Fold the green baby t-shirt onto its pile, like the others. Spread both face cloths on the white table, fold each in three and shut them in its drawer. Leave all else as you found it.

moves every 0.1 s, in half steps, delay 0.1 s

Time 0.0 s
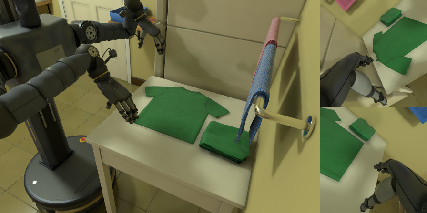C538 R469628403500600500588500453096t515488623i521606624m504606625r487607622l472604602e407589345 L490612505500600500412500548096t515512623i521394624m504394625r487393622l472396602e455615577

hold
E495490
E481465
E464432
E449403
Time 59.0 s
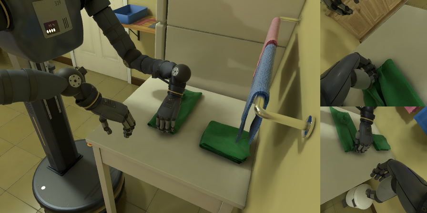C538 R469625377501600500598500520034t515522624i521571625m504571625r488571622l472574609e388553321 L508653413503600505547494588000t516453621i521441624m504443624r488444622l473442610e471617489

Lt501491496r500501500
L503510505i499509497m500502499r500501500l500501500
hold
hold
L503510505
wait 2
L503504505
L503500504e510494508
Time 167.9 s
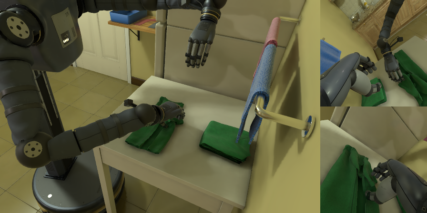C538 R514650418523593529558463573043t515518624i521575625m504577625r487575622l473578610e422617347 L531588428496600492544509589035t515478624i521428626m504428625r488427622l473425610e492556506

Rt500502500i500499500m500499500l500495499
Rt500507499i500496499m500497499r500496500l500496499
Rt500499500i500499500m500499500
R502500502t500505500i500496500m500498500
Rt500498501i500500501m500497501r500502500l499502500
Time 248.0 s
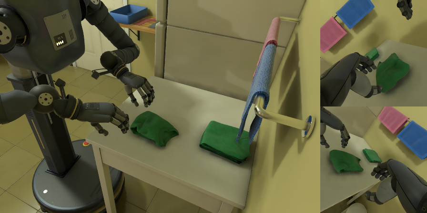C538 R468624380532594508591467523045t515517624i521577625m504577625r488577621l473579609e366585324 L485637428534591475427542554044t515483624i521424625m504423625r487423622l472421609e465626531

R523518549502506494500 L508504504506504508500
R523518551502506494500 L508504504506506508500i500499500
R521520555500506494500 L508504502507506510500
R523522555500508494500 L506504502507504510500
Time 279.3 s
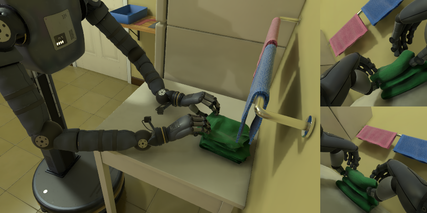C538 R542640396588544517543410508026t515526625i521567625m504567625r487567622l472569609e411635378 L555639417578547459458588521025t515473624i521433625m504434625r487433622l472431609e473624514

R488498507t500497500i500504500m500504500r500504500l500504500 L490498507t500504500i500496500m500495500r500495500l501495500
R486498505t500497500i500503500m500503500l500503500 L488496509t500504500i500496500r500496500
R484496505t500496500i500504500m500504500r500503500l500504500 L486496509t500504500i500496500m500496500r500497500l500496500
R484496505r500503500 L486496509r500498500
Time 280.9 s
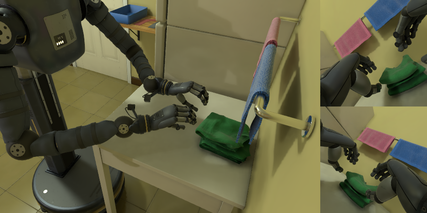C538 R527631397582555515554416509039t515520624i521573625m504574625r487574622l473576609e398635367 L542632422574556464449583524038t515480624i521426625m504427625r487426622l472424609e469625523

R487472491499500510500 L488474497504498508500
R489474491498500508500 L490476495504498506500
R494484494498500506500 L494484496502500504500
R498494498
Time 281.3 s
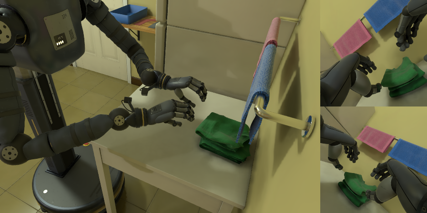C538 R523626394578561514560421510039t515520624i521573625m504574625r487574622l473576609e398630358 L539626421571561466444579526038t515480624i521426625m504427625r487426622l472424609e471624523

hold
hold
R504512508500500496500t500501500r500497500l500498500 L500514500500500498500t500498500i500503500m500502500r500502500l500502500e500502502
R511526515500500494500t501505500i500498500m500498500r500494500l500495500 L500526500498500496500t501496500i500501500m501501500r500505500l500505500e494506500
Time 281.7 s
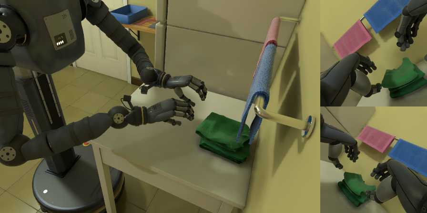C538 R523626395577562514561421511039t515520624i521573625m504574625r487574622l473576609e398630359 L539626421571562466444579526038t515480624i521426625m504427625r487426622l472424609e471624523

R513532519502500494500t500504500i500497500m500496500r500496500l500497500 L502530500498500494500t500497500i500502500m500503500r500503500l500503500
R513528517502500494500t500505500i500495500m500495500r500494500l500495500 L502528500498500494500t500496500i500504500m500505500r500505500l500505500
R513526513500500494500t500504500i500495500m500495500l500495500 L502526500498500496500t500496500r500505500l500505500
R511524511500500494500t500504500i500495500m500495500r500494500l500495500 L504524500498500496500i500507500m500505500r500505500l500505500
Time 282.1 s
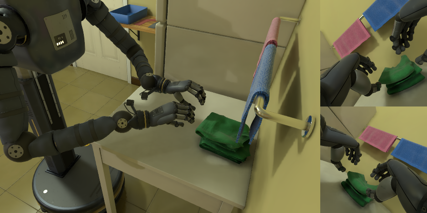C538 R526632398580558514557419510030t515525624i521570625m504570625r487568622l473571609e398635367 L539632421573558465447581525030t515476624i521430625m504431625r487431622l472429609e469626522

R511524509502498494500t500504500i500495500m500495500l500495500 L506522500498500496500t500496500i500504500m500505500r500505500l500505500
R513522509502498494500t500504500i500495500m500495500r500495499l500495500 L504522500498498496500t500496500i500504500m500505500r500505500l500505500
R512522507500498494500t500504500i500495500m500495500 L504522500500500496500i500504500m500505500
R512522507500498494500t500504500i500495500m500495500r500496500l500496500 L506522500500500496500t500496500i500504500m500505500r500504500l500504500
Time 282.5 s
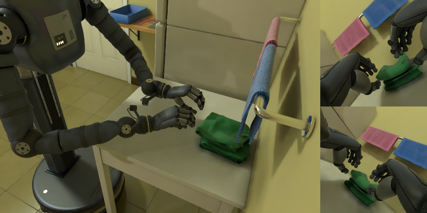C538 R529637400582555516554416510020t515529624i521564625m504564625r487563622l473565609e399636372 L540637421575556465449583524021t515472624i521435625m504436625r487437622l472435609e467628521

R512520505502498496500t500504500i500496500m500496500l500497500 L510520499t500496500i500504500
R514518503502498496500t500502500i500499500m500499500r500497500l500496500 L512518497498500498500t500496500i500504500m500504500r500504500l501504500
R514514499500498496500t500507498i500496499m500498499 L512514495t500496500i500504500
R512510499500498496500t500501500i500499500m500499500r500498500 L512510495498500498500t500496500i500504500m500502500
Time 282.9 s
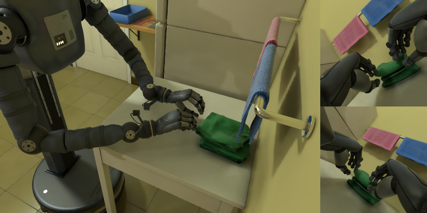C538 R532641402584551517550414511011t515533624i521559625m504560626r487558622l473560609e402637376 L543642420576554464451584523010t515467624i521440625m504442625r487442622l472440609e466628519

R512506495t500505498i500497499m500498499r500496500l500496500 L512506495t500497499i500501500l500501500
R512502493t500500501i500499500m500498500r500499500l500499500 L510502495500500498500t500498500i500501500m500501500
R512500493502498500500t500502500m500499500r500497500l500497500 L510500495t500496499i500502500m500501500
R512502493t501506498i499497499m500498499r500498500l500498500 L512502493t500500501i500501500
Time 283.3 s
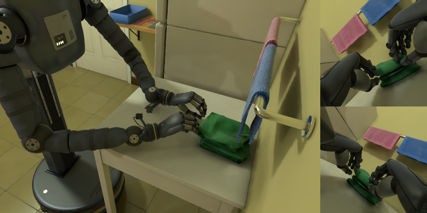C538 R535642401585550518548413511005t515537624i521557625m504557625r487556622l473557609e405636376 L545643419577553464452585523005t515463624i521443625m504443625r487443622l473441609e467628517

R512502493500500500500t500501500i500501500m500499500 L512502493t500496499i500503499m500502499
R510500493t500505498i500498499m500498499r500498500l500498500 L512500493t500501501i500499500m501500500
R508500494t499497501i500502501m500501501r500499500l500499500 L510498493i500499500m500499500
R508500494t500504499i500498500m500499500 L508498494e510494493
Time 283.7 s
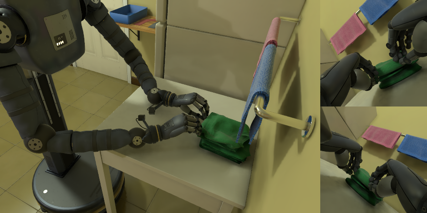C538 R537643399585550519548413511000t516541623i521556624m504556624r487553622l473555609e407635375 L548643418577553464452585523001t515461624i521445625m504444625r487443622l473441609e468628515

R510500493t501508497i500495498m500498499 L508500494
R510500493t501511496i500493498m500497499 L508500496
R508498496t500496502i500502501m500501501r500499500l500499500 L508500494
R506498496t500498501i499500500m500501501 L508500494
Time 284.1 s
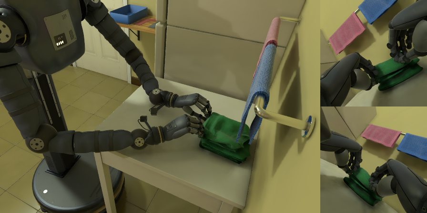C538 R539643398585550519548413511000t515545621i521554624m504554624r487553622l473555609e409634374 L550643417577553464452585523004t515463625i521444625m504443625r487443622l473441609e470627513

R506500494t501503499i499497499m500499500r500499500 L506500494
R506500492t501504499r500499500l500499500 L506500494
R506500494t500501500i500498500m500499500 L506498494
R506500494t500499500i500499500 L506498494
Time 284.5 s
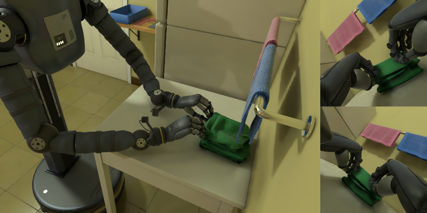C538 R540643396585550519548413511000t516543622i520554624m504554624r487551622l473554609e411634374 L551643415577553464452585523004t515463625i521444625m504443625r487443622l473441609e470627512

R504498494t500499500r500499500l500499500 L504500494
R504498494t500498501 L504500494
Ri501500500m500501500
R502500498t500498501
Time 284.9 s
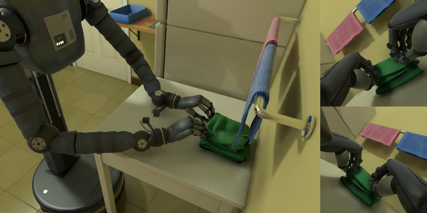C538 R541642395585550519548413511000t515542623i520554625m504554625r487551622l473553609e411633373 L552643414577553464452585523004t515463625i521444625m504443625r487443622l473441609e471626510

Ri500501500
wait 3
Rt500498501
hold
R498500500 Lt500501499i500499500r500499500l500499500
R480498503t500498500i500502501m500502501r500502500l499502500 L484498507
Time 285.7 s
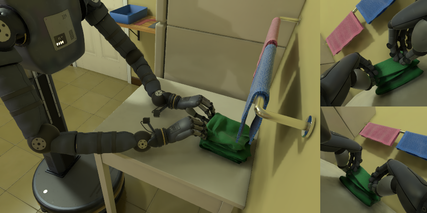C538 R541642395585550519548413511001t515539624i521555625m504555625r487550622l473552609e411633373 L552643414577553464452585523004t515463625i521444625m504443625r487443622l473441609e471626510

R460496504t500498500r500505500l499505500 L467496516t500502500i500498500m500499500l500498500
R454494502t500489500i500510501m500511501r500515500l499513500 L463492518r500499500
R458490496t500495500i500505500m500505500r500509500l500507500 L467490514t500503500i500498500m500497500r500498500l500498500
R469484486t500491500i500508500m500509500r500511500l500509500 L478490507m500498500
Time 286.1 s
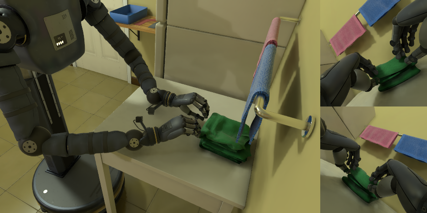C538 R532641395585550519548413511015t515532624i521562626m504562626r487561622l472562609e403635371 L545641417577553464452585523008t515465624i521442625m504442625r487441622l472439609e468628516

R479480475t500492500i500508500m500508500r500509500l500509500 L490488501t500503500i500498500m500497500r500497500l500498500
R480470467l500509500 L496480496i500498500l500498500
R478458463m500504500l501506500 L496474492t500503500i500497500m500497500r500497500l500497500e510492499
R478450461 L493468490t500502500
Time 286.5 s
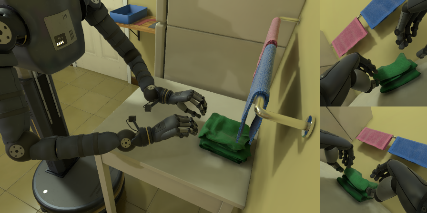C538 R528634388585550519548413511030t515525624i521570626m504570626r487570622l472571609e398633363 L543637416577553464452585522013t515468624i521439625m504439625r487438622l472436610e468628516

R478450459l500501500 L495468490t500503500i500497500m500497500r500497500l500497500
R480452457490502497500 L495468490
R482454457476506491500 L495466490t500503500i500497500m500497500r500497500l500497500
R489456450465508488500 L493468488
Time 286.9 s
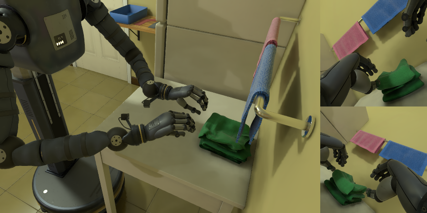C538 R524625380586549515547413515031t515524624i521570626m504570625r487570622l472572609e394628354 L542631415577553464452585523019t515470624i521436625m504436625r487436622l472434610e469627516

R497456444459510486500 L495472488t500502500
R503456440457510486500 L499474486
R507462440457510488500 L503474484t500501500i500499500m500499500r500499500l500499500
R511466445457512488500 L505472482
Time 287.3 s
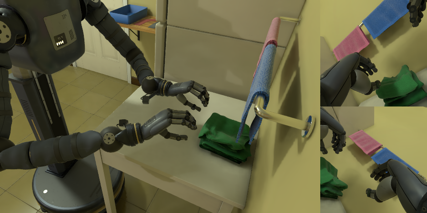C538 R524614365591540492540418541031t515524624i521570626m504570625r487570622l472572609e393622346 L542624411577553464452585523023t515472624i521435625m504434625r487434622l472432610e471626513

R512472455457512490500 L505472482500500498500t500501500i500498500m500499500r500499500l500498500
R510480467457512490500 L507472480498500498500e515488481
R507484478455512490500 L509474478t500502500m500499500r500499500
R507490484456512492500 L511474479
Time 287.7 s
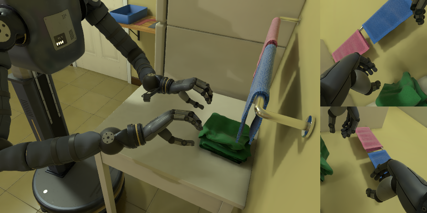C538 R526609357592527472539433563031t515524624i521570626m504570625r487570622l472572609e394620345 L543618407577552463453586522025t515473624i521433625m504433625r487433622l472430610e474624508

R507490486456512494500 L511476479i500499500m500498500r500498500l500499500
R507492486458514494500 L511476479500500498500
R507492486458514494500 L511478481t500501500i500499500l500498500
R505494488456514496500 L509480483
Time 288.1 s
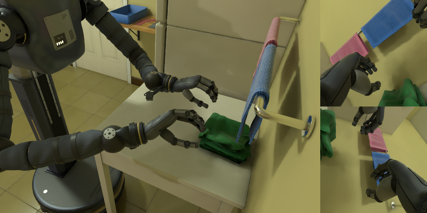C538 R527606353589511456544454578031t515524624i521570626m504570625r487570622l472572609e396621345 L546613402578551464454586522028t515474624i521432625m504431625r487431622l472429609e476622503

R505494488456514498500 L509484485498500498500t500502500i500499500m500499500r500499500
R505496490456514498500 L507488488
R507496490456514500500 L505490490i500499500l500499500
R508496492458514500500e511480481
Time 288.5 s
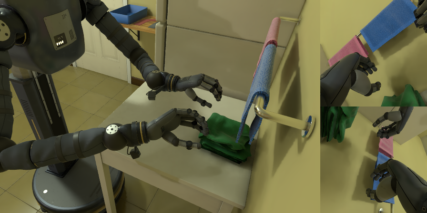C538 R529604350584493446552482583031t515524624i521570626m504570625r487570622l472572609e397619344 L547610399578550463455586521030t514476624i521431625m504431625r487430622l472428609e477620500

R508496492458514500500e511478481 L502498500
R506496492456516502500e511476481 L500498500
R506496492456516504500
R506496494458516504500
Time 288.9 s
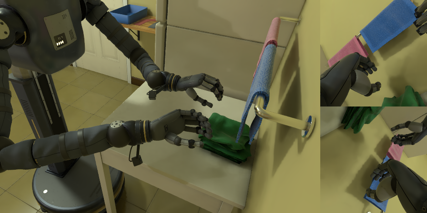C538 R530603348578475442562510578031t515524624i521570626m504570625r487570622l472572609e400614340 L548609399578550463454586521030t514476624i521431625m504430625r487430622l472427609e477620500

R508496494458516504500
R508496494458516506500
R506496494458516508500
R506496494458516508500
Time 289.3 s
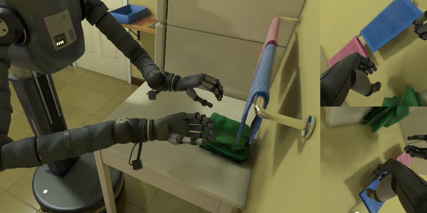C538 R531601346572460443570536562031t515524624i521570626m504570625r487570622l472572609e404608336 L548609399578550463454586521030t514476624i521431625m504430625r487430622l472427609e477620500

R506496494458518508500
R506496494458518510500
R506496494458518510500
R506496494458518510500
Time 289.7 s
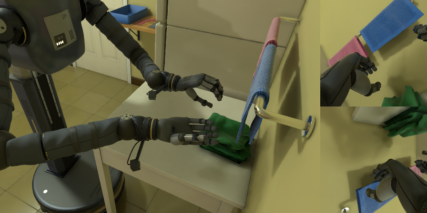C538 R532600345567447449573557537031t515524624i521570626m504570626r487570622l472572609e408603335 L548609399578550463454586521030t514476624i521431625m504430625r487430622l472427609e477620500

R506496496461518512500
R504494496461518514500
R504494496461518514500
R504496494461520514500
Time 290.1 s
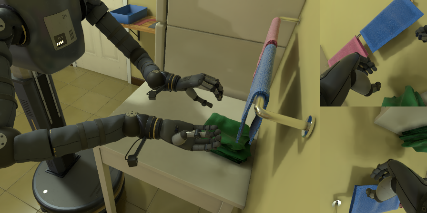C538 R533599344567439457570571507031t515524624i521570626m504570625r487570622l472572609e413601336 L548609399578550463454586521030t514476624i521431625m504430625r487430622l472427609e477620500

R504496494463520516500
R504494498463520516500
R502496498463520516500
R502496498475514511500
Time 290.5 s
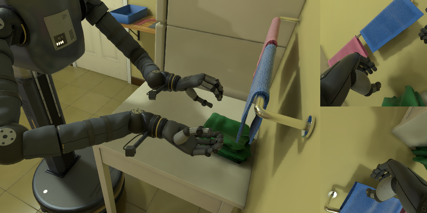C538 R534598344568436464561576479031t515524624i521570626m504570626r487570622l472572609e416599337 L548609399578550463454586521030t514476624i521431625m504430625r487430622l472427609e477620500

hold
hold
hold
hold
L500502500502500498500
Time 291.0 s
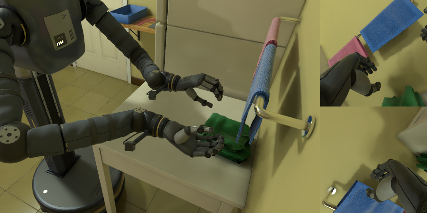C538 R534598343569436466557577471031t515524624i521570626m504570625r487570622l472572609e418599337 L548609399578550463455586521030t514476624i521431625m504430625r487430622l472427609e477620500

L500502498508500496500
L500504496516500493500
L502506496522498491500
L502506496527498489500
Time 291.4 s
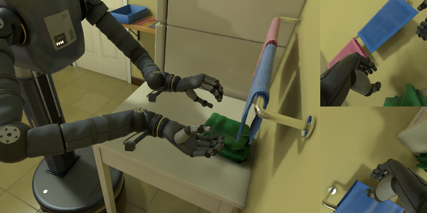C538 R534598343569436466557577471031t515524624i521570626m504570625r487570622l472572609e418599337 L548611399581550469459586530030t514476624i521431625m504430625r487430622l472427609e478619499

L502506494533498486500
L504508494539498484500e508492492
Re502494498 L504508494545498482500e505492488
L504506494551498477500e509488487
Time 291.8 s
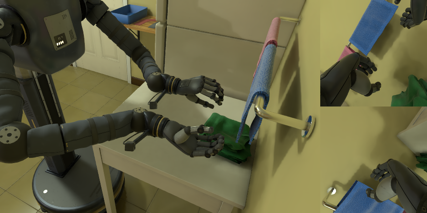C538 R534598343569436466557577471031t515524624i521570626m504570625r487570622l472572609e418598337 L549612398587546485468578554030t514476624i521431625m504430625r487430622l472427609e480617498

L504506494555496475500
L506506494559496473500e511484487
L508502494563498471500
L508500496565496471500e511484487
